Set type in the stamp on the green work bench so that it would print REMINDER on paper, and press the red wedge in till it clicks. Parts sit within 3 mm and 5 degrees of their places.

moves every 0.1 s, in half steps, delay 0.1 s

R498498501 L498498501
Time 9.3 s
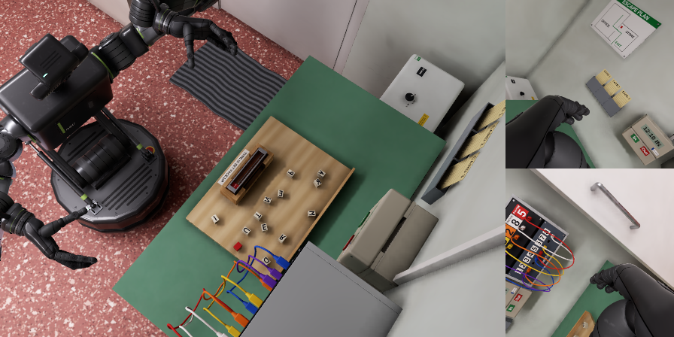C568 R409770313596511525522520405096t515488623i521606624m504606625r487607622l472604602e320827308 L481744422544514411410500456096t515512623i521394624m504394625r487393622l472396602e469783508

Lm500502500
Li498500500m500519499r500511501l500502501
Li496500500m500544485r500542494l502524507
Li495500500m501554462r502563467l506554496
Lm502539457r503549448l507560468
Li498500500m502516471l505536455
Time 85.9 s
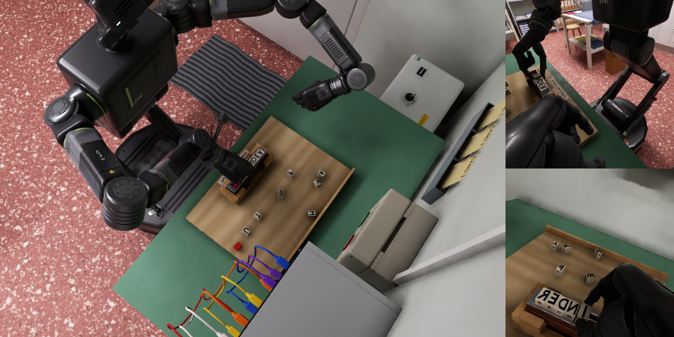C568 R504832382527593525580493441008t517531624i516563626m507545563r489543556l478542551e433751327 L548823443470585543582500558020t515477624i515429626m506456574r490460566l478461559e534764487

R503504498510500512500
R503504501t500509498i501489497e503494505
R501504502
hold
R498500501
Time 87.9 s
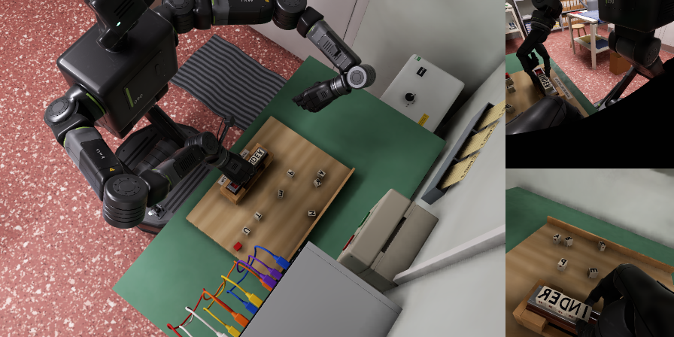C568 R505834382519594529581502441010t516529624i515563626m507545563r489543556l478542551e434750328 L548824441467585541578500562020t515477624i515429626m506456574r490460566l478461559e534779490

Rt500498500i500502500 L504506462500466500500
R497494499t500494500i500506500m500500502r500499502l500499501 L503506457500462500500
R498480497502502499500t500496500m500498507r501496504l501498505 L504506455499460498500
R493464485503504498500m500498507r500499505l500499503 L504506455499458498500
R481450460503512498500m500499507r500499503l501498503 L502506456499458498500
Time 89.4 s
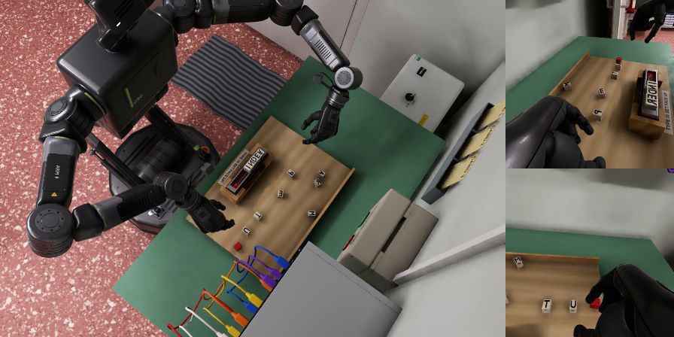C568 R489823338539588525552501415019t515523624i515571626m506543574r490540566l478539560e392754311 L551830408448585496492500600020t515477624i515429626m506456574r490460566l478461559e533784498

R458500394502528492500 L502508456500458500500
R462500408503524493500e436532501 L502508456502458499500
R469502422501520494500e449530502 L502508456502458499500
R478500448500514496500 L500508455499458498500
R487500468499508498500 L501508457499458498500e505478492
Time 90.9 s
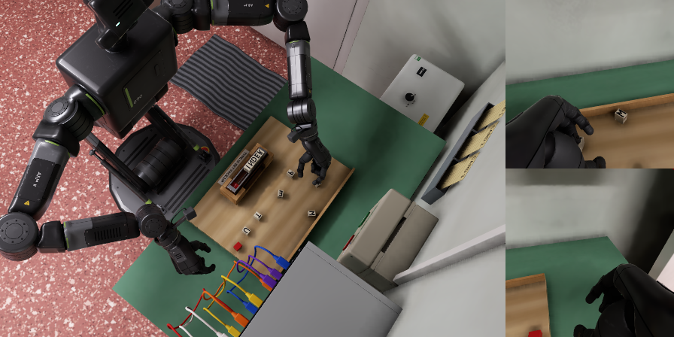C568 R478823309550585516530500404019t515523624i515571626m506543574r490540566l478539560e372763311 L553837374476586455411499545020t515477624i515429626m506456574r490460566l478461559e535778484

L500506452500456500500
L500506452500456500500
L498506453500458500500e488514419
L498508453499458498500e485512417
L500506455499458498500
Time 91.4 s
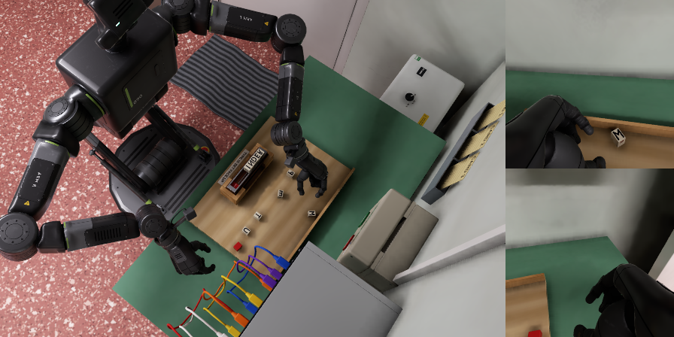C568 R478824309550585516530500404019t515523624i515571626m506543574r490540566l478539560e372763311 L554839362494586449401499511020t515477624i515429626m506456574r490460566l478461559e533783468

L499506458500462500500
L498504468500470500500
L499504477500476500500
L500502481500480500500
L499500484500484500500
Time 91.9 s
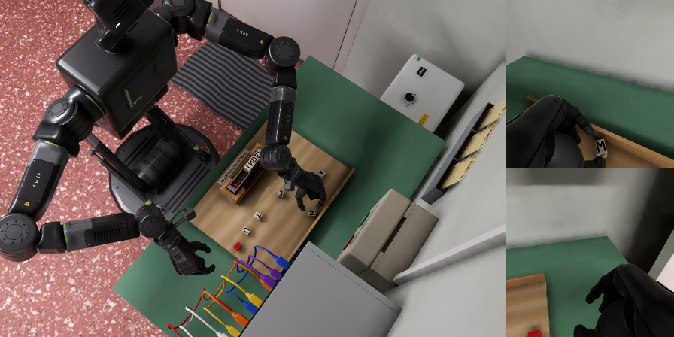C568 R478824309550585516529500404019t515523624i515571626m506543574r490540566l478539560e372763311 L554841353508586450401500483020t515477624i515429626m506456574r490460566l478461559e529786451

hold
L499498498
hold
hold
hold
hold
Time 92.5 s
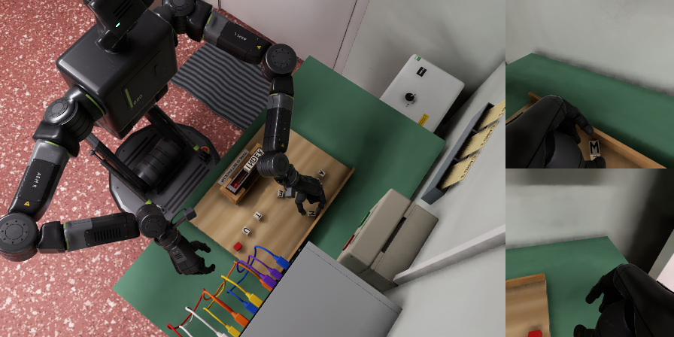C568 R478824309550585516530500404019t515523624i515571626m506543574r490540566l478539560e372763311 L554842351512586450403500476020t515477624i515429626m506456574r490460566l478461559e527787446

R500496504 L500498504
hold
L502498506
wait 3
L501502502
L503506501
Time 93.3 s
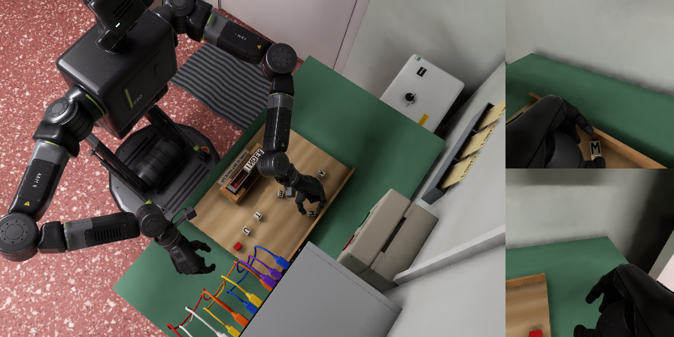C568 R478823310550585516530500404019t515523624i515571626m506543574r490540566l478539560e372763311 L554842351512586450403500476020t515477624i515429626m506456574r490460566l478461559e527787447

L504516502499498498500
L502522503
L502524503
L501520502t500498500i500503500
L501512502t500496500i500505500e498502497
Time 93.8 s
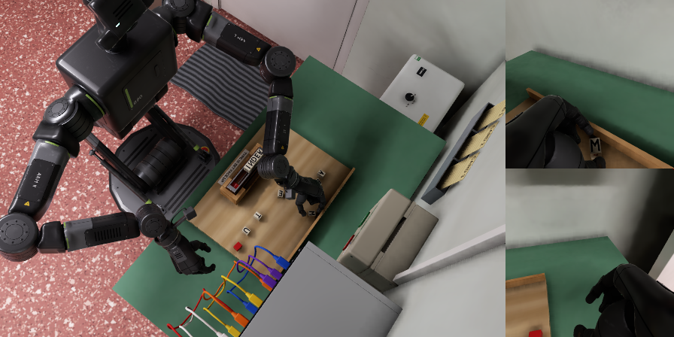C568 R478823310550585516530500404019t515523624i515571626m506543574r490540566l478539560e372763311 L555847351513586450403500475019t515477624i515430626m506456574r490460566l478461559e526790446

L498508501t500496500i500505500e498498497
Lt500496500i500506500
L502498503t500497500i500506500
Lt500497500i500506500
L503498505t500499500i500502499
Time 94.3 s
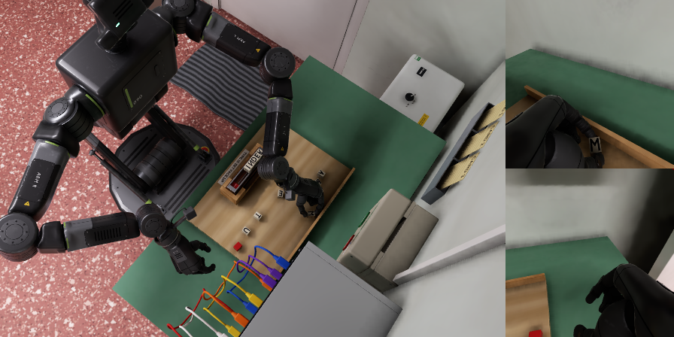C568 R478823310550585516530500404019t515523624i515571626m506543574r490540566l478539560e372763311 L555848351513586450403500475011t515473624i515437626m506456574r490460566l478461559e526790446

L502498503t500495499i501505498m500500499r500500499l501500499
Lt501490498i502509497m500500497r500500497l501500497
Lt501488497i502511497
L499496503i501510497m500500497r500500497l501500497
L493488507500502500500t501488497i501511497m500500497r500500497
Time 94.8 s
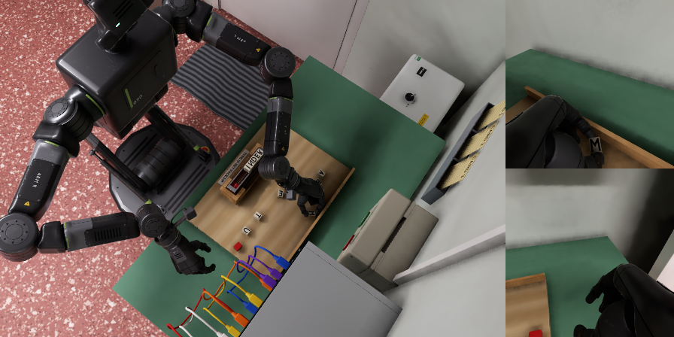C568 R478823310550585516530500404019t515523624i515571626m506543574r490540566l478539560e372763311 L556848351513586450403500475009t515471624i516439625m506456572r490460563l479461557e526790446

L484476513500504500500m500500497r500500497l501499498
L467454523499510498500m500500497r500500497l500500498
L454438532499516498500
L438426537500524496500m500500497r500499497l500500498e527460556
L430426538500530496500e524456556
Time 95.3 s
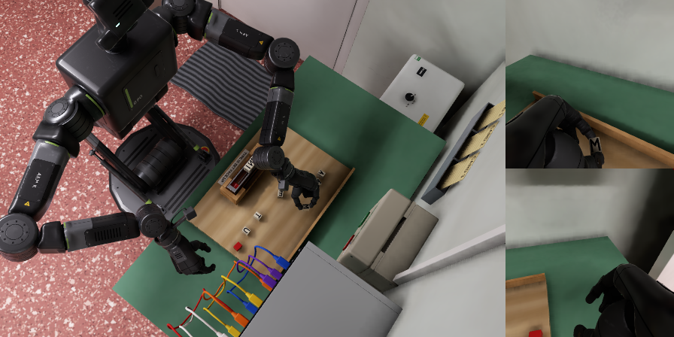C568 R478823310550585516530500404019t515523624i515571626m506543574r490540566l478539560e372763311 L549840355510585449401501483009t515471624i515439626m506456568r490460559l479461554e529787451

L418436543498534494500m500500497l500499499e521460558
L412450545498536494500m500500497r500499499l500499499e517472556
L406464549498536494500e513482553
L404476550500536496500e510488548
L402486551500536496500m500499499r499499499l500499499e507494543
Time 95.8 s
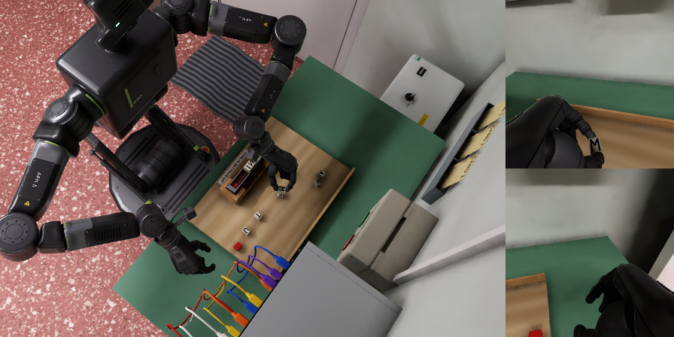C568 R478823310550585516530500404019t515523624i515571626m506543574r490540566l478539560e372763311 L529827365500585447401507510009t515471624i515439626m507456563r490459557l479460552e533779465

L401492550498534494500e507496536
L401496550497534495500e505502533
L407498548497532495500e503502527
L432508542498524497500e502510525
L458518532499516498500
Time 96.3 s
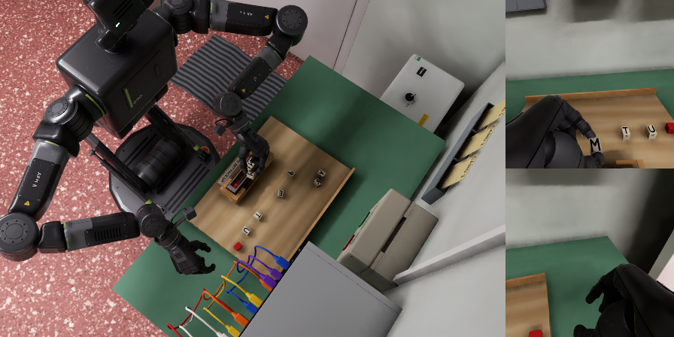C568 R478823310550585516530500404019t515523624i515571626m506543574r490540566l478539560e372763311 L505826377489584447408512538010t515471624i515439626m507455563r490458556l478459551e535778474

L484524523
L497522514
hold
L502504503
R499498503
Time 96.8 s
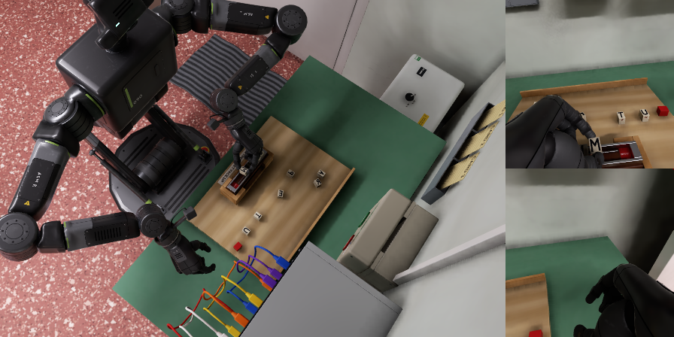C568 R478823310550585516530500404019t515523624i515571626m506543574r490540566l478539560e372763311 L503830380487584447409512541010t515471624i515439626m507455563r490458556l478459551e535782477

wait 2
L502502503502508499500
L503506505501514497500
L503508505501512497500
L500506504
L499504503501502502500
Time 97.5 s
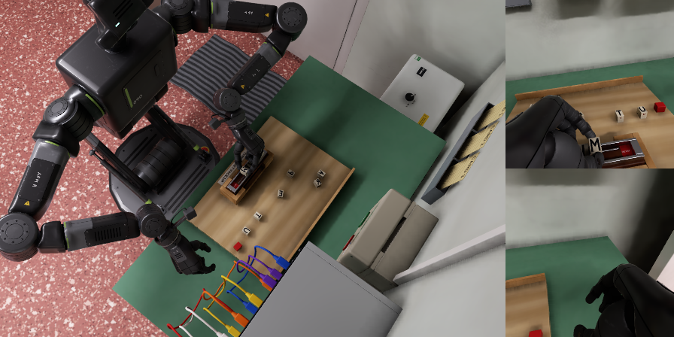C568 R478823310550585516530500404019t515523624i515571626m506543574r490540566l478539560e372763311 L503831380485584448412513546010t515471624i515439626m507455563r490458556l478459551e535781479

L499502503503500505500
L501502502505500508500
L500500500508500509500
L504502500509500511500
L504504500509500511500
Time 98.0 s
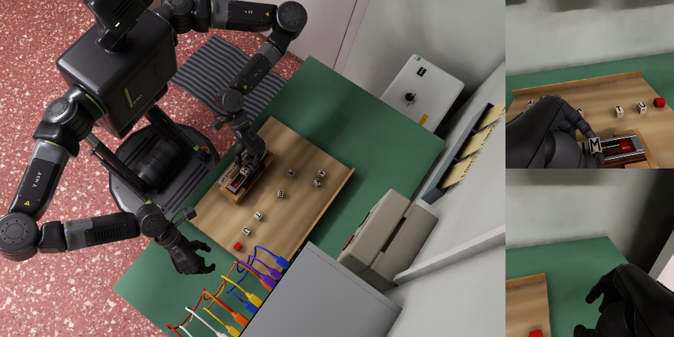C568 R478823310550585516530500404019t515523624i515571626m506543574r490540566l478539560e372763311 L503833381481585451412507547010t515471624i515439626m507455563r490458556l478459551e535781480

L504506502505500508500
L502506503
Le501496502
L500502504
hold
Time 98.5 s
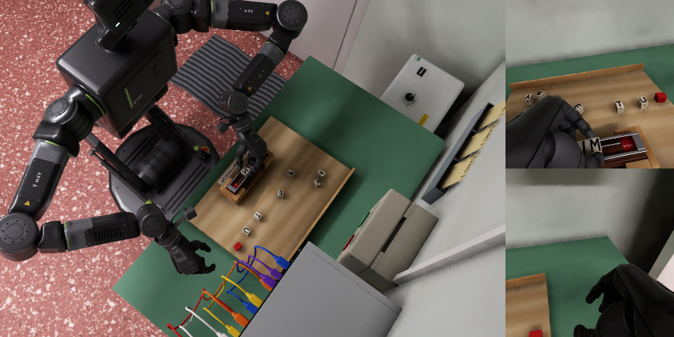C568 R478824310550585516530500404019t515523624i515571626m506543574r490540566l478539560e372763311 L504834381476586455412501547010t516471624i515439625m507455563r490458556l478459551e535780480

hold
Lt500494499i501506499
L501498502502500499500t500501500i500501500
Li500499500
Lt500501500i500499500
Lt500501500i500498500
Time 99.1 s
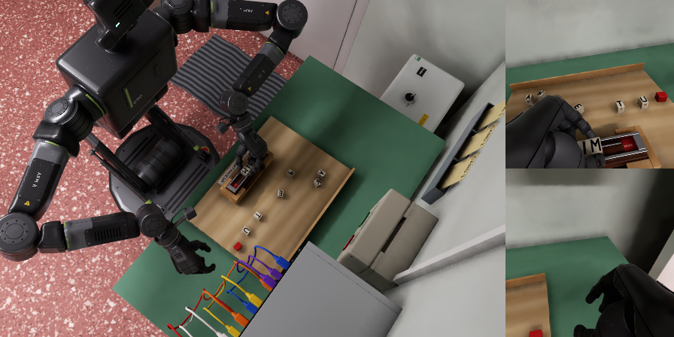C568 R478823310550585516530500404019t515523624i515571626m506543574r490540566l478539560e372764311 L504834381477587456412501547012t516473625i516438626m507455563r490458556l478459551e535779479

L499496503t500502500i500497500
L499484503498498501500t499507500i499492500m500502503r500500503l500500502
L499470503498496501500t499505500m500501504r500501504l500501503
L501462502500484500500t500501500m500501507r501503504l501502506
L504464500503472498500m500501507r500501505l500501503
L508474495506462498500m500502504r500500504l500500502e496484443
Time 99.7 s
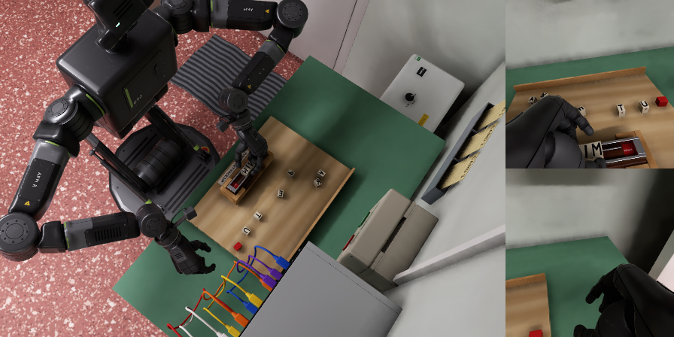C568 R478823310550585516530500404019t515523624i515571626m506543574r490540566l478539560e372764311 L504830381478586455410501544021t515479625i515429626m507456567r490459560l478460554e535777479

L515484490506458498500m500501503r500499503l500500502e494486435
L520492487506456498500m500500502r500500502
L523496488506456498500r500500502
L525496486506458498500l501500501
L525496486506458498500m499499501l501500501
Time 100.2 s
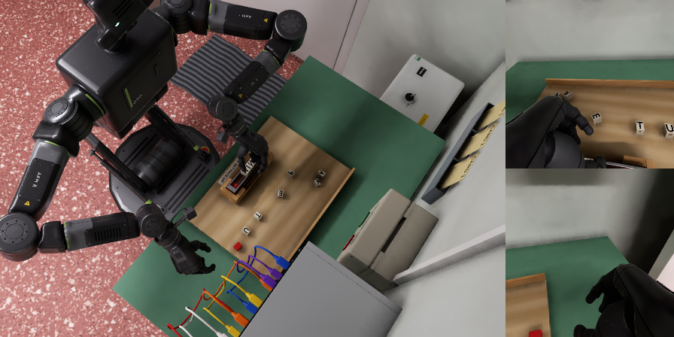C568 R478824310550585516530500404019t515523624i515571626m506543574r490540566l478539560e372763311 L509827378495589454401500512019t515477625i515429626m507458573r490460565l478460558e534775465

L525496486507458500500e484500442
L524498485506458501500l500501501e482500443
L525500486506458501500e481502445
L523502488506456501500l500500501e481508448
L523502488506456501500e477512450
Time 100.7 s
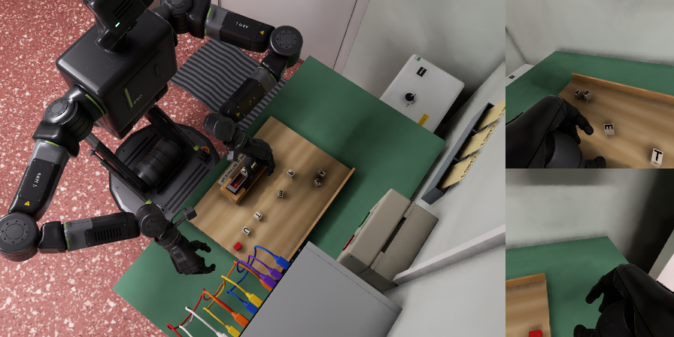C568 R478824310550585516530500404019t515523624i515571626m506543574r490540566l478539560e372763311 L515827374509591460403500478020t515477625i515429626m506457574r490460566l479461559e530776452

L522504486506458501500e476510451
L523506488507458503500
L521510489505458504500
L520512490505458504500
L520512490504458502500e473504455
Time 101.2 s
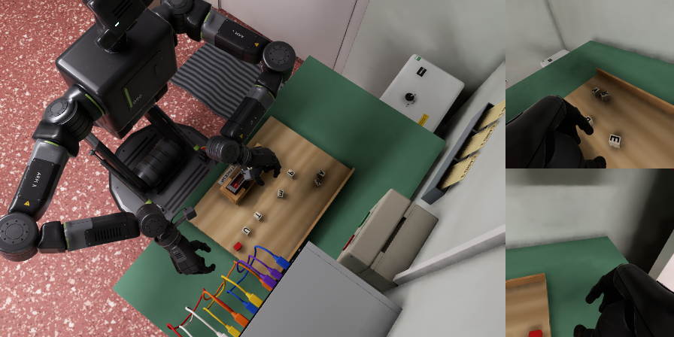C568 R478824310550585516529500404019t515523624i515571626m506543574r490540566l478539560e372763311 L521829371520593470416500445020t515477625i515429626m506457574r490460566l478461560e525779440

L518512488504458502500e472492454
L518514488502458503500e472488456
L518516488503458505500e470494460
L520518490503458505500e466498458
L518520491503458505500e465502461
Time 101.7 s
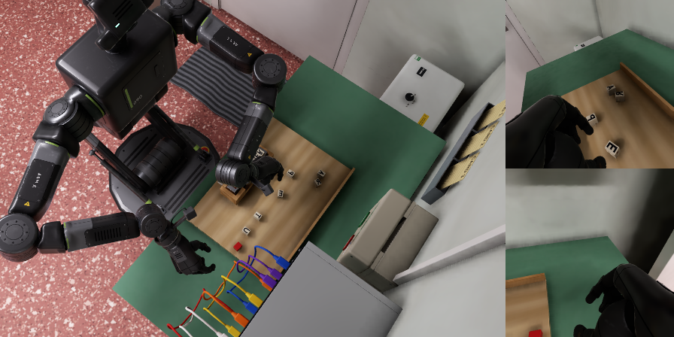C568 R478823310550585516530500404019t515523624i515571626m506543574r490540566l478539560e372763311 L527833368526595482443500418020t515477625i515429626m506457574r490460566l478461560e516779428

L516522492502458506500e463508457
L516522492502458506500e460512459
L516524492502458506500e453516457
L515520493500464504500
L511518495499470503500
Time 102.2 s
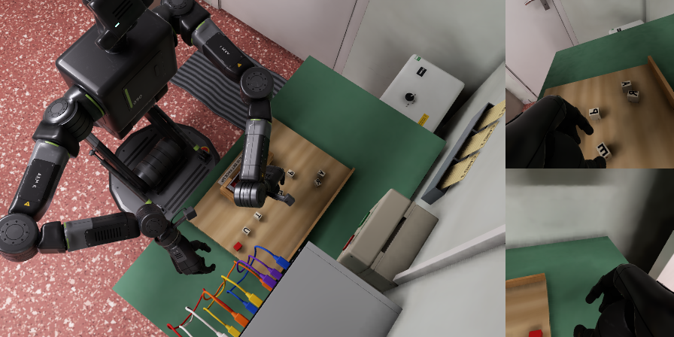C568 R478824310550585516530500404019t515523624i515571626m506543574r490540566l478539560e372763311 L531839365525597494475500403020t515477625i515429626m506457574r490460566l478461560e507781419

L508512497499478503500
L504506500499486503500
hold
L500500504500498500500
hold
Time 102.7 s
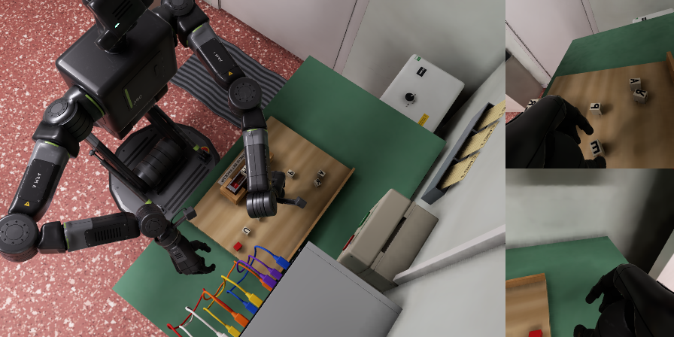C568 R478823310550585516530500404019t515523624i515571626m506543574r490540566l478539560e372763311 L532841364524597497488500401020t515477625i515429626m506457574r490460566l478461560e502783415

hold
hold
L499500506
L498504508
L497514509
L496520512
